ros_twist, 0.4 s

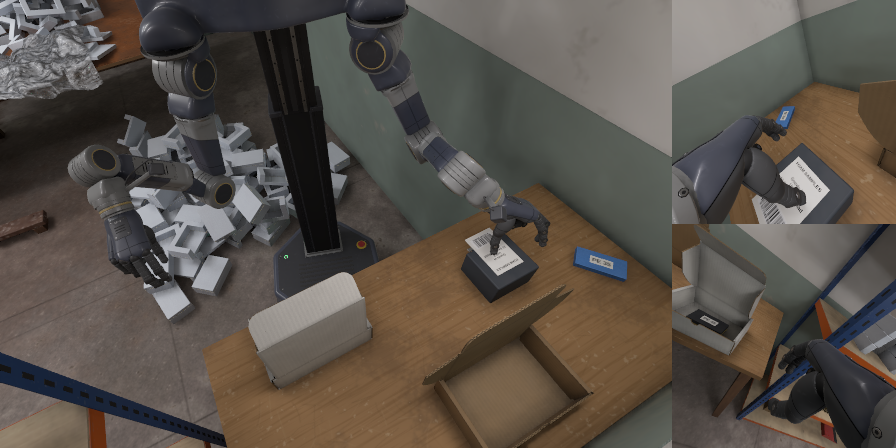R 419 -317 1033, 15 13 -98, 95 24 18, 46, tips 15 16 124, 23 77 125, 6 78 125, -10 40 66, -21 39 59. L 464 451 968, 29 13 -95, 0 -99 -13, 87, tips 15 4 124, 24 -98 126, 7 -97 126, -10 -40 66, -21 -39 59. Base. Camera 845 43 1643, -61 2 -79, 14 99 -8

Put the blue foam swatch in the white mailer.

right_twist: {linear: {x: 0.000, y: 0.001, z: 0.000}, angular: {x: 0.00, y: 0.00, z: 0.00}}
right_gripper: {position: 0.047}
right_thumb: {thumb_x: 0.000, thumb_y: 0.000, thumb_z: 0.000}
right_index: {index_x: 0.000, index_y: 0.000, index_z: 0.000}
right_middle: {middle_x: 0.000, middle_y: 0.000, middle_z: 0.000}
right_ring: {ring_x: 0.000, ring_y: 0.000, ring_z: 0.000}
right_little: {little_x: 0.000, little_y: 0.000, little_z: 0.000}
left_twist: {linear: {x: 0.034, y: 0.262, z: -0.010}, angular: {x: -0.10, y: -0.18, z: 0.76}}
left_gripper: {position: 0.087}
left_thumb: {thumb_x: 0.000, thumb_y: 0.000, thumb_z: 0.000}
left_index: {index_x: 0.000, index_y: 0.000, index_z: 0.000}
left_middle: {middle_x: 0.000, middle_y: 0.000, middle_z: 0.000}
left_ring: {ring_x: 0.000, ring_y: 0.000, ring_z: 0.000}
left_little: {little_x: 0.000, little_y: 0.000, little_z: 0.000}
cmd_vel: {linear: {x: 0.000, y: 0.000}, angular: {z: 0.000}}
